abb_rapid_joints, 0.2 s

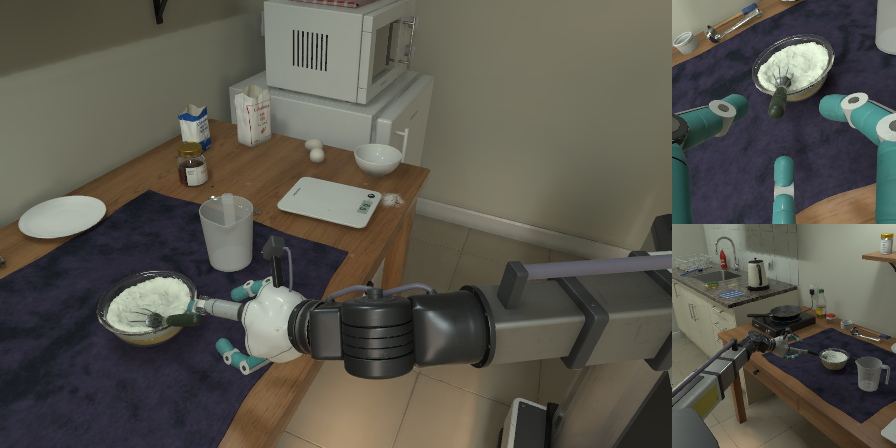R joints 57 80 80 -55 -48 -155, 341 -722 148, -14 -89 -42, -58 42 -69, 62, tips 0 -39 147, 34 20 146, -34 20 146. Torso joints 533. Camera 695 -427 598, -77 -31 -56, -40 92 5
MoveAbsJ [56.9,79.6,79.7,-55.2,-47.9,-155.1], vmax, fine, tool0;
g_MoveTo 61.9;
Set_thumb [0.0,-38.8,146.8];
Set_index [33.6,19.6,146.4];
Set_middle [-33.8,19.8,146.2];
Set_torso [532.5];

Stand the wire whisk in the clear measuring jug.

MoveAbsJ [56.9,79.7,79.7,-55.3,-47.9,-155.0], vmax, fine, tool0;
g_MoveTo 62.2;
Set_thumb [0.0,-39.3,147.1];
Set_index [34.0,19.8,146.1];
Set_middle [-34.0,19.8,146.1];
Set_torso [527.7];
